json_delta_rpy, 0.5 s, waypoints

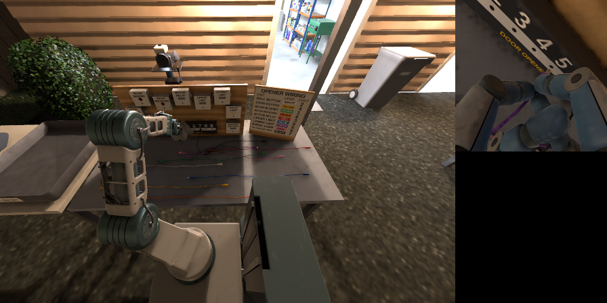R 200 -613 118, 2 -68 -73, -100 -3 0, 1, tips 0 -7 156, 18 0 157, 0 12 156, 24 0 99. Base. Head -90 48. Camera -60 84 726, 0 -67 -74, -100 0 0

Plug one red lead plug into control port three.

{"arm": {"position": {"x": -6.7, "y": -16.0, "z": -15.9}, "rotation": {"roll": -1.0, "pitch": 0.1, "yaw": 1.8}, "thumb": {"thumb_x": 0.0, "thumb_y": 4.3, "thumb_z": -2.4}, "index": {"index_x": -0.4, "index_y": 0.0, "index_z": -0.1}, "middle": {"middle_x": 0.0, "middle_y": -5.9, "middle_z": -2.9}, "ring": {"ring_x": -0.3, "ring_y": 0.0, "ring_z": 0.1}}, "base": {"forward": -0.4, "left": 0.0, "turn_left": 0.0}, "head": {"pan": 0.1, "tilt": 0.0}}
